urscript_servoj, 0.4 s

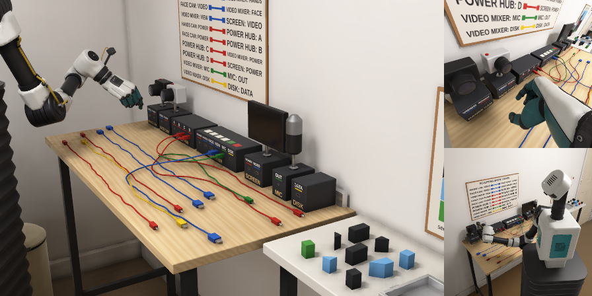R joints 13 15 93 -31 -97 119, 448 -458 108, 43 -22 -87, -45 -89 -1, 18, tips 15 23 125, 15 70 126, 7 44 74, -10 40 66, -22 39 60. Torso joints 415. Base. Camera -1548 -973 600, 95 10 -31, 9 -100 -3
servoj([0.2209, 0.2602, 1.6161, -0.5355, -1.6870, 2.0717])
rq_move(206)
set_thumb([0.015, 0.023, 0.125])
set_index([0.015, 0.070, 0.126])
set_middle([0.007, 0.044, 0.074])
set_ring([-0.010, 0.040, 0.066])
set_little([-0.022, 0.039, 0.060])
set_torso([0.415])
set_base([0.000, 0.000, 0.0000])

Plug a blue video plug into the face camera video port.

servoj([0.0074, 0.2763, 1.9152, -0.3942, -1.4797, 1.7470])
rq_move(207)
set_index([0.015, 0.070, 0.125])
set_middle([0.006, 0.044, 0.075])
set_base([0.000, 0.000, -0.0001])
